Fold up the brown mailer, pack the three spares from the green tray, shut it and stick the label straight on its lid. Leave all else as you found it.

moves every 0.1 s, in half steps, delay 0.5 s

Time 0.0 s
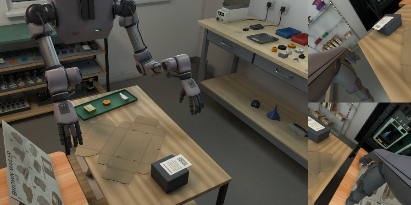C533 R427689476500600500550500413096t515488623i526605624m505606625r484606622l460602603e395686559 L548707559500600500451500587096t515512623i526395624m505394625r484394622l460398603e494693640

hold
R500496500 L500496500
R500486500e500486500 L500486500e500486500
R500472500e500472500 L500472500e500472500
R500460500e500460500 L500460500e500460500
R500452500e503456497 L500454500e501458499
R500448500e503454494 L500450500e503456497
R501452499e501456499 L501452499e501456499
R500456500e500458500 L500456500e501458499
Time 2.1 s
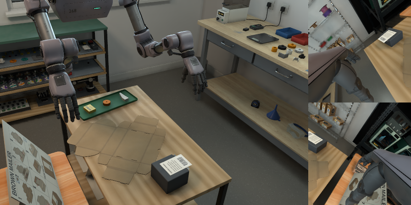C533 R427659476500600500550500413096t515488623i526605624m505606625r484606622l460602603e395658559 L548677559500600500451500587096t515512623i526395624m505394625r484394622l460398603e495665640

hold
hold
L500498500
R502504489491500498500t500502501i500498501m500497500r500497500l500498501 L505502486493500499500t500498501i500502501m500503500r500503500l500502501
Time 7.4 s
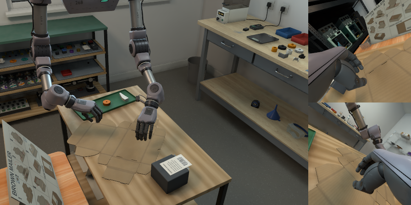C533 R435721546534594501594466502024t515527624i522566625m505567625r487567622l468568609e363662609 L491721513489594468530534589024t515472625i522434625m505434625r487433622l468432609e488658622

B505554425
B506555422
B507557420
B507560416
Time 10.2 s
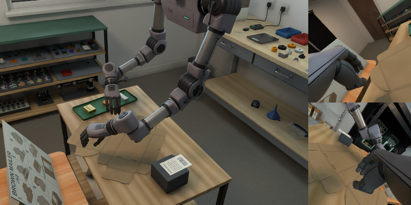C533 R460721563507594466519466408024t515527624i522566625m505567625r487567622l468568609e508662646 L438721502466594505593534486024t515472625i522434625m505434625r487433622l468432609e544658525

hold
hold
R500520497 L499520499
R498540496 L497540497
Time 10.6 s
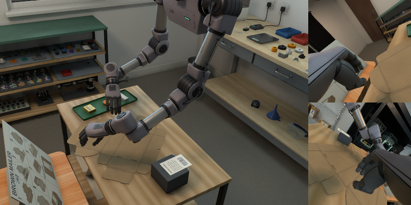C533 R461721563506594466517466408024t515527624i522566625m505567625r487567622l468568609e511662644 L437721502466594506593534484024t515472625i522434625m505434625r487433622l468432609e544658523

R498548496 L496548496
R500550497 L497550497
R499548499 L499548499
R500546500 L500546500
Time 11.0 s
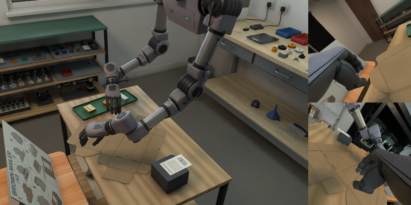C533 R461722563506594466517466408024t515527624i522566625m505567625r487567622l468568609e511662643 L437722502466594506593534484024t515472625i522434625m505434625r487433622l468432609e543658522

R500534500 L500536500
R500522500 L500524500
R500512500 L500514500
hold
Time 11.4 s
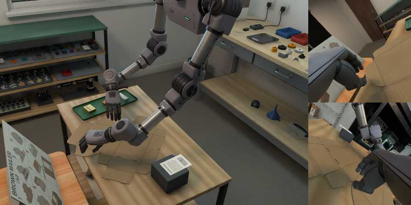C533 R460733562507594466517466408024t515527624i522566625m505567625r487567622l468568609e508662639 L436732502466594506593535484024t515472625i522434625m505434625r487433622l468432609e535655521

Lt499502500
Lt499503500
R503504497 L504504504
R504502482t499498501 L513502515t499504501
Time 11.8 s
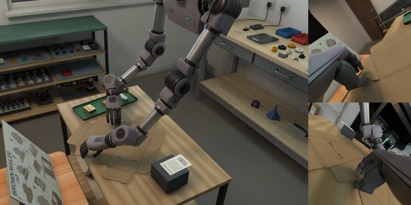C533 R460738562506594466517465408023t515528624i522566625m505567625r487567622l468568609e507662637 L436738501466594506592535484022t515471624i522434625m505434625r487433622l468432609e530652519

R505500469 L523500525500498500500
R499500477500496500500t499497501 L529500519500496500500t500505501
R489502495500492500500 L527500506501492501500
R473502508500486500500 L534500499501486501500t500505501
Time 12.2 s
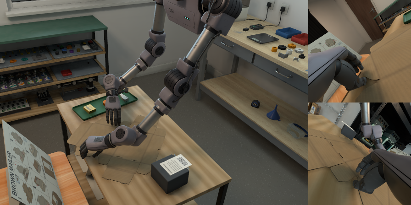C533 R460738562506594467517466408023t515529624i522566625m505567625r487567622l468568609e507662637 L436738501466594506593534484022t515470624i522434625m505434625r487433622l468432609e529652519

R464502512500482500500 L548502499500482500500
R469502515500484500500 L557502504500484500500
R480502512500490500500 L553502509500490500500
R492502509t498496501 L553502511
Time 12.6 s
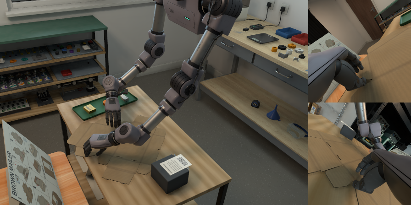C533 R460737558507594467520466408023t516528624i522566625m505567625r487567622l468568609e504662634 L441738505466594505593534487023t515472624i522434625m505434625r487433622l468432609e538656524

R496502507500498500500 L554502513500498500500t501505501
R499502507t498495501 L560504515
R503502506t498494501 L560504515t500508501
R507502504 L558504517t501509501
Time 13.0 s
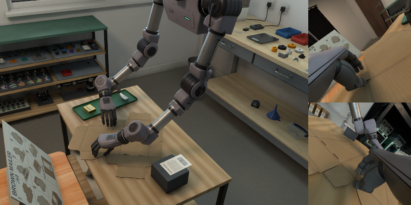C533 R454737560511594467529466411022t516529624i522566625m505567625r487567622l468568609e496661632 L449737505466594501594534497024t515472624i522434625m505434625r487433622l468432609e548660529

R511502503t498493501 L558504520
R514502500500502500500 L561506520501502499500t503508502
R517504497500504500500 L561506514501504499500
R520504491t501496500 L562504510
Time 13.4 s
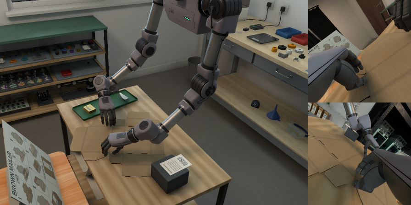C533 R453737561511594467530466411022t515529624i522566625m505567625r487567622l468568609e494661633 L461737507466594500594534498022t514470624i522434625m505434625r487433622l468432609e562662535

R524504487501504499500t503497500 L564504505500504500500
R525506480 L562506501500506500500
R525504474499504499500t503499501 L562506496
R523504467499504499500t503500501 L561504491500504500500t498511501
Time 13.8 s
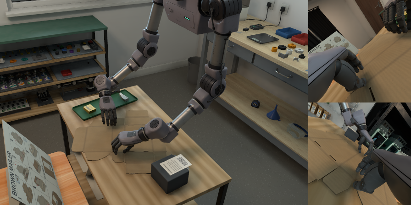C533 R454737561510594467529466411025t512526625i522566625m505567625r487567622l468568609e496661633 L471737510466594501594534497023t515472624i522434625m505434625r487433622l468432609e570663538

R527506460499504499500t504503500 L563506489
R530510445499504499500t504508499 L560506480500504497500t498512501
R532514437497504497500t505516499 L559504473500504497500t498512502
R532516440t506526498 L550504473t497513502
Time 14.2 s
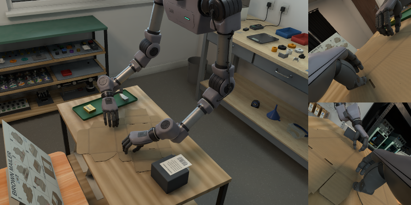C533 R458737557509594468527466410029t513522625i522566625m505567625r487567622l468568609e500662632 L484737510465594502594535494021t517470624i522434625m505434625r487433622l468432609e583661539

R527516451t507539498 L538502475t497513502
R518508467t508550497 L525496477t496514502
R512492478t509557494 L523482475499502499500t497514502
R521460492487500493500t511560491 L524454487497506497500
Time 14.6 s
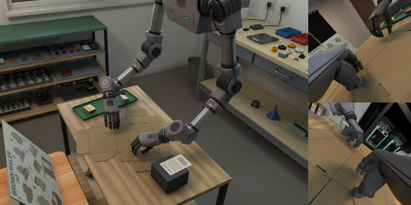C533 R459736550507595471524470408053t512498624i522566625m505567625r487567622l468568609e503662627 L494737508466594504593535492021t517470623i522434625m505434625r487433622l468432609e591659536

R533432509493502496500t511547488 L523430502496512496500t500502500
R549446541500500497500t508528489 L527448521497520492500t501492499
R564476564504500498500t505514493 L535480530495526487500t502490499
R573492575508500500500t503506497 L540498536494532486500
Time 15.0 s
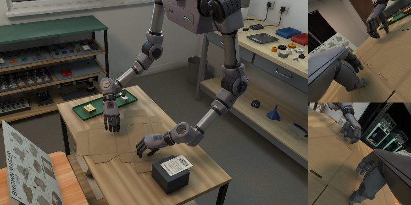C533 R460735547506596471525471408042t510509625i522566625m505567625r487567622l468568609e503662625 L499736504466594504594534492031t514480625i522434625m505434625r487433622l468432609e595659533

R574498579510500501500t501499501m500499500 L543502536494532486500
R567498580510500501500t498490505 L538502536495532487500t500498500
R566498582510500501500t495480507 L538502536494532486500
R567496580510500501500t495480506 L540502536494532486500
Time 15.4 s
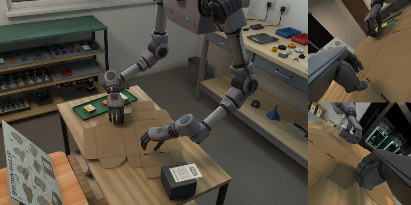C533 R466725552507596471525470408003t519549618i522566625m505567625r487567622l468568609e511663632 L504726506471596504594530481030t514479625i522434625m505434625r487433622l468432609e603655530

R566498579510500501500t496486504 L540502536495532487500
R564498578511500503500 L540502536494532486500
R563498573510500501500 L540502536494532486500
R539498546t500499500 L539502537494532486500
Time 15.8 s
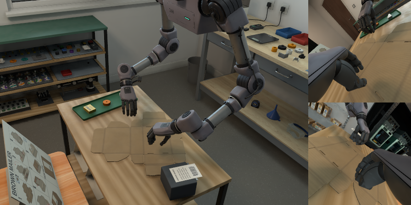C533 R483725572505598479525479405009t519542621i522567626m505566625r487567622l468568609e530659650 L514726515483598504588517455024t515473625i522434625m505434625r487433622l468432609e608652528

R512500514501500501500 L533502532494528489500
L519500518497518492500
hold
hold
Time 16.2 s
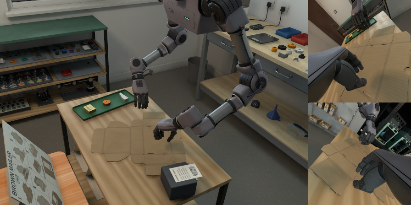C533 R495724587504599486525486404023t515528625i522567626m505566625r487567622l468568609e539653661 L522727522493600503578507437024t515473625i522434625m505434625r487433622l468432609e610651528

R500500500
L500500500 B499500501
B491503510
B476507525
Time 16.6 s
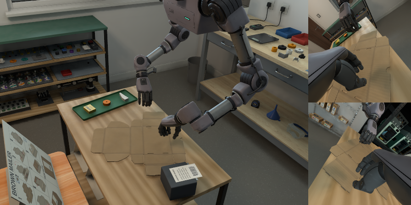C533 R499724591503599487525487404024t515527625i522567626m505566625r487567622l468568609e542649666 L529727527500600500566500425024t515473625i522434625m505434625r487433622l468432609e611651530

B462510540
B455511547
B459511543
B470508532
B486504515
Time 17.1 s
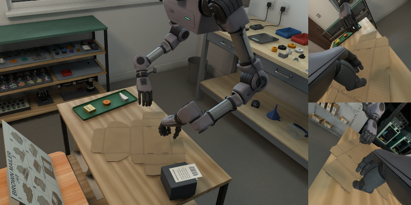C533 R500724590503599487527487404024t515527625i522567626m505566625r487567622l468568609e544649667 L531727527500600500568500427024t515473625i522434625m505434625r487433622l468432609e617651533

hold
hold
hold
L504500502500500500500
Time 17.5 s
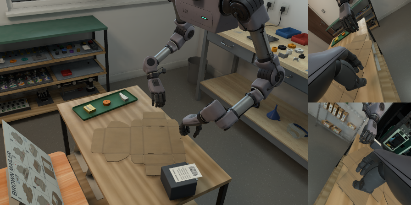C533 R519724590505599488538487409024t515527625i522567626m505566625r487567622l468568609e551649671 L558727531500600500577500436024t515473625i522434625m505434625r487433622l468432609e640651547

hold
hold
hold
hold
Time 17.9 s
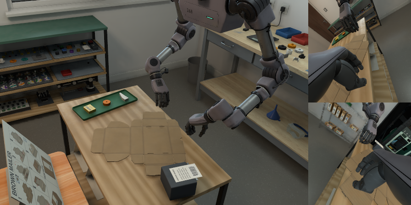C533 R520724589505599488540487409024t515527625i522567626m505566625r487567622l468568609e551649671 L559727531500600500577500437024t515473625i522434625m505434625r487433622l468432609e641651548

R520510480489504496500 L461502475502486506500
R540522460478508491500 L424504450503474510500
R550526450472510489500 L406502436502468513500
R546524455474508489500 L406502439502466513500
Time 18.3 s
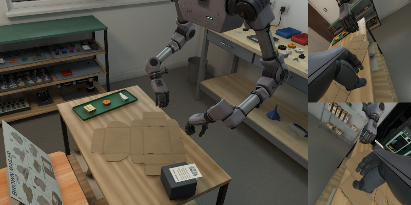C533 R520724590505599488540487409024t515527625i522567626m505566625r487567622l468568609e551649671 L560727532500600500577500437024t515473625i522434625m505434625r487433622l468432609e641651548

R529516475485506494500 L406504443504466515500
R510506490 L406504439504466515500
R499500498498500501500 L406504439502468513500
L408504442502468513500
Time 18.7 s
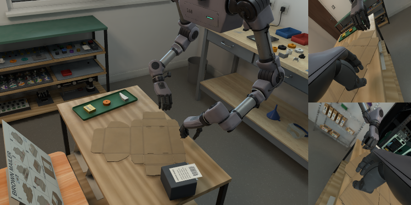C533 R526727584509597478535476410024t515527625i522567626m505566625r487567622l468568609e555649668 L549727525495600501585505447024t515473625i522434625m505434625r487433622l468432609e636654546

L408504442501466514500
L409504443501466514500
L405504441502466513500
R500500500 L407502440502468513500
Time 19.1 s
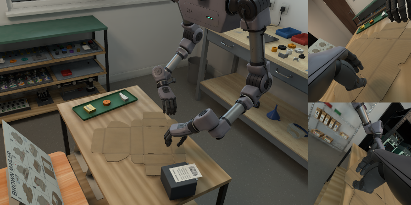C533 R531729579511594468531466411024t515527625i522567626m505566625r487567622l468568609e561650661 L529728512485599502594515469024t515473625i522434625m505434625r487433622l468432609e622659542

L407502440501468514500
L417504447501470512500
L446504468500480507500
L479502489
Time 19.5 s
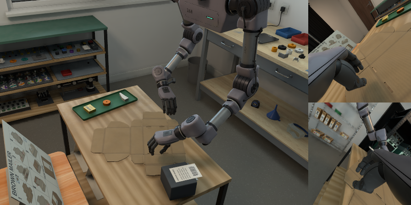C533 R531729579511594468532466411024t515527625i522567626m505566625r487567622l468568609e561650661 L506729498474597499596526496024t515473625i522434625m505434625r487433622l468432609e603662537

L502502499
hold
R498504501 L500502500
R500520500 L500520500500498500500
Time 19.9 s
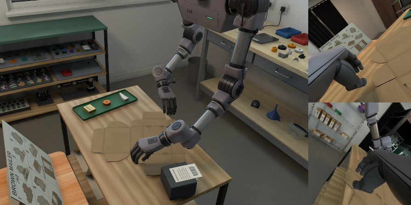C533 R530729579511594468532466411024t515527625i522567626m505566625r487567622l468568609e561650661 L489729487466594496593534515024t515473625i522434625m505434625r487433622l468432609e587661533

R500536500 L501536502
R499536498 L501538502
R498528497 L501528502
R496516495 L504518505
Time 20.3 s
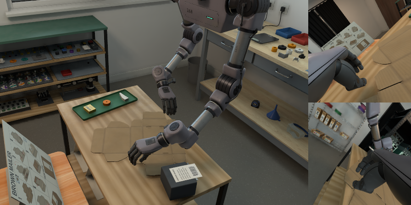C533 R531730579511594468532466411024t515527625i522567626m505566625r487567622l468568609e561650661 L489730487466594495593534515024t515473625i522434625m505434625r487433622l468432609e587661533

R496508495 L505508506
R491502492 L509502508
R488502491 L511500512
R484502502500498500500 L512500513
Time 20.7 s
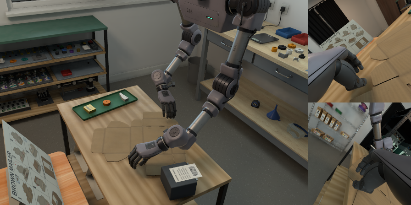C533 R531737578511594468532466412024t515527625i522567626m505566625r487567622l468568609e558652658 L490737487466594495593534516024t515473625i522434625m505434625r487433622l468432609e582660533

R479500519500496500500 L514500515
R467500533500496500500t499498500 L520500520
R457500543500496500500 L529502525
R457500540500496500500t499498500 L531502521
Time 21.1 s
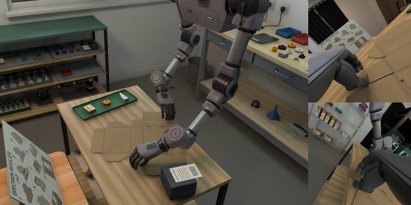C533 R529737577511594468532466411023t516528624i522567626m505566625r487567622l468568609e557653657 L491737489467594494593534516023t515472624i522434625m505434625r487433622l468432609e584661535

R460502530 L529500518500504500500
R463502521 L530500513t501502500
R467500515 L527500509500504500500t501502500
R477500510 L516502505
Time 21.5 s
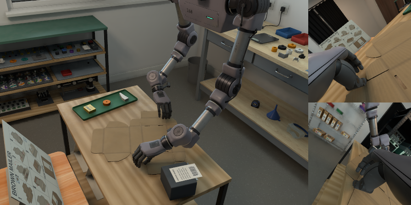C533 R522737583512594468534466412023t515528624i522567626m505566625r487567622l468568609e550654661 L496737493467594494593534516023t515472624i522434625m505434625r487433622l468432609e589662539

Lt500502500
hold
L500500500
Rt500498501 Lt499503501
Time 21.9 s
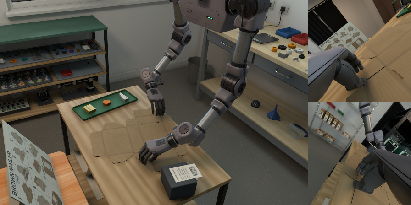C533 R515737588513594468535466413023t515528624i522567626m505566625r487567622l468568609e545654664 L501737496467594495593534514023t515472624i522434625m505434625r487433622l468432609e594662541

R498502501 L503500500500502500500
R487502502 L514500502500504500500
R475502504 L525502503500504500500
R468500504t499497500 L529502505501504502500
R466500501 L529502505500506500500
R468502497t499497500 L530502503500508500500
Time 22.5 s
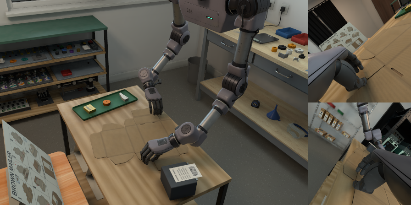C533 R513737588512594468535466413024t515527624i522567626m505566625r487567622l468568609e543654665 L502737496467594495593534513024t515472624i522434625m505434625r487433622l468432609e596663541

R468502494 L530500503500506500500t500503500
R468500494500502500500 L529500505500506500500
R468500494t498497501 L529502505500506500500
R465502494 L528502507500506500500
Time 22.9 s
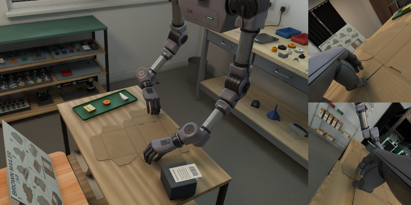C533 R509737589512594468535466413023t516528625i522567626m505566625r487567622l468568609e540655665 L507737497466594496593534511024t515472624i522434625m505434625r487433622l468432609e599663542

R467502493 L526500508500506500500
R474502495t498497500 L519500508
R482500496 L514500505500504500500
R492492503 L505494496
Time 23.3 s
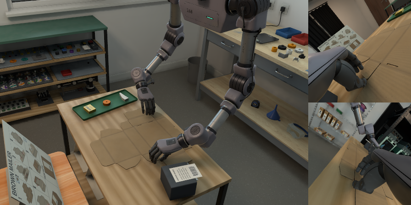C533 R502737588513594468534466412024t516527624i522567626m505566625r487567622l468568609e534656664 L513737498466594498594534506025t515473624i522434625m505434625r487433622l468432609e604662542

R500482510 L501480492
R503468510t500501500 L500452497500504500500t500499500
R501456504t501502500 L503432508498510497500t500498500
R503454498504504502500 L506448518497520492500
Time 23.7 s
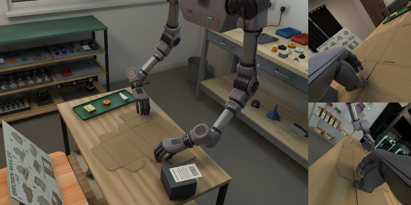C533 R495737587512594468534466412023t515528625i522567626m505566625r487567622l468568609e529657662 L518737499466594499594534503025t515473624i522434625m505434625r487433622l468432609e609662542

R508460497510506503500 L508478527497528490500
R509474498512506503500 L511498532496530488500
R510486497514506505500 L511502534496532488500
R512494496514508505500 L511502534496532488500
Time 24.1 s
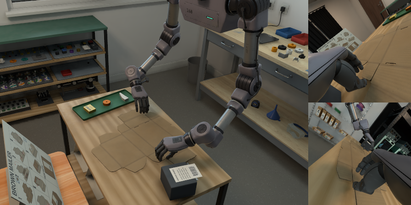C533 R495732588512594468534466412026t514526624i522567626m505566625r487567622l468568609e529655667 L519730499467594500594533500026t515474624i522434625m505434625r487433622l468432609e615661541

R512494496514508505500 L511500532496532488500
R512494499515508503500 L510500533496532488500
R509496498512508503500 L510500533496532488500
R506498498507506502500 L510502533496532488500
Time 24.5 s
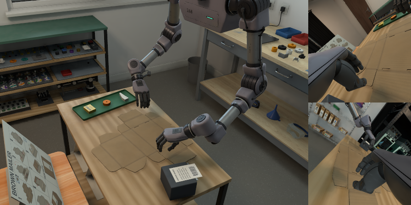C533 R496725588509596474532472409024t515527624i522567626m505566625r487567622l468568609e532653671 L521726504473596501595527483024t515473624i522434625m505434625r487433622l468432609e616660540

L510502533496530488500
L510500533496530488500
L511500534496532488500
L510500533496532488500
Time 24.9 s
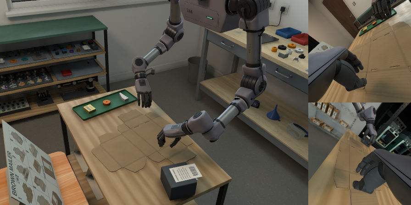C533 R498724588505599484527483405024t515527624i522567626m505566625r487567622l468568609e535652672 L524726511482598503590517460024t515473624i522434625m505434625r487433622l468432609e615661539

L509502531496530488500
L505500519498518491500
hold
hold
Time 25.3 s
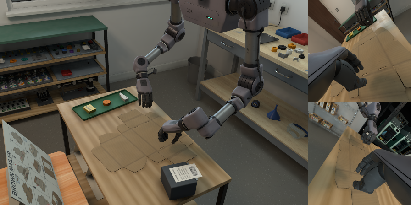C533 R499724588503599487525487404024t515527624i522567626m505566625r487567622l468568609e536652672 L526727518492600502580508440024t515473624i522434625m505434625r487433622l468432609e612661540

L502502499500500500500
hold
L501500502
Rt500496501i500505501m500497497r500499499
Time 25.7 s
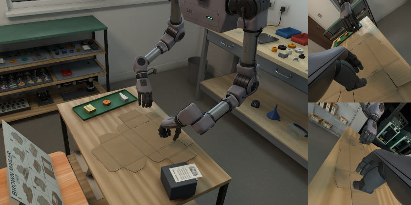C533 R499724588503599487525487404024t515527624i522567626m505566625r487567622l468568609e536652672 L528727524500600500567500425024t515473624i522434625m505434625r487433622l468432609e608662542

Rt500484502i502518503m500484486r501488493l501494499
Rt500471501i503530501m500477467r502477476l505477488
Rt501468498i503530498m500483457r501476457l506469468
Rt501477496i502519496m500494470r500489458l504479458
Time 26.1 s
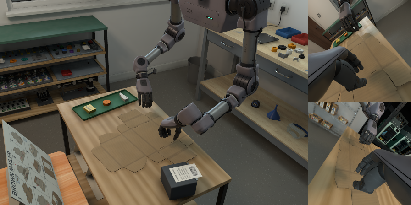C533 R499724588503599487525486404024t515527624i522567626m505566625r487567622l468568609e536652672 L528727524500600500567500425024t515473624i522434625m505434625r487433622l468432609e608662542

Rm500499487r500497475l500495468
Rm500500495r500499491l499502483
Rm500501496r500500495l500501494
Rl500500497
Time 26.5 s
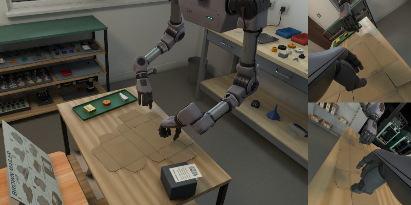C533 R499724588503599487525486404048t514505627i525592628m505545599r489547604l471550602e536652672 L529727524500600500567500425024t515473624i522434625m505434625r487433622l468432609e608662542

Li500499500
Lt499511502i501485500m500493501r500498500
Lt499533500i504462495m500475500r499484501l498493500
Lt500549492i505449487m500454493r496461496l495477497
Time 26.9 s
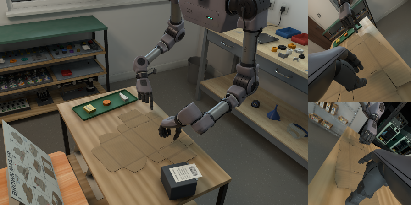C533 R499724588503599487525486404069t515488623i526602626m505543576r489539569l473538561e536652672 L529727524500600500567500425024t515473624i522434625m505434625r487433622l468432609e608662542

Lt501548484i505452479m500446482r495446486l491457486
Lt501533483m500464484r496455482l490455476
Ll493469477
Lm500492493r499491493
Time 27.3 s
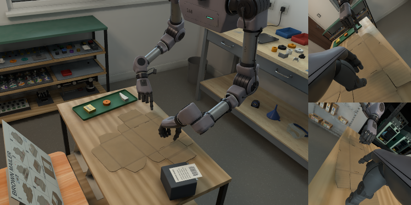C533 R499724588503599487525486404069t515488623i526602626m505544575r489540566l473538560e536652672 L529727524500600500567500425038t514479626i523424626m505429626r487432622l468432609e608662542

Lr499495495l499495493
Lt500503496m500496497
Lr500498498
Ll500500501
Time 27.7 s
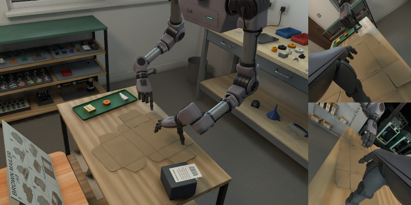C533 R499724588503599487525486404070t515488623i526602625m505544575r489540566l473538560e536652672 L529727524500600500567500425096t516522617i529370606m505373610r482374608l457384592e608662542

hold
Ll500500501
hold
hold
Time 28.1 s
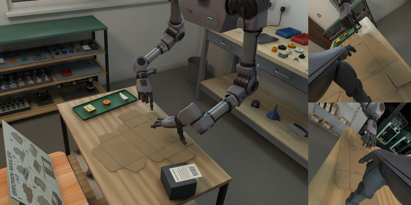C533 R499724588503599487525486404070t515488623i526603625m505544575r489540566l473538560e536652672 L529727524500600500567500425096t515537607i529368604m505367605r481367602l455375581e608662542

Ll500499499
hold
hold
hold
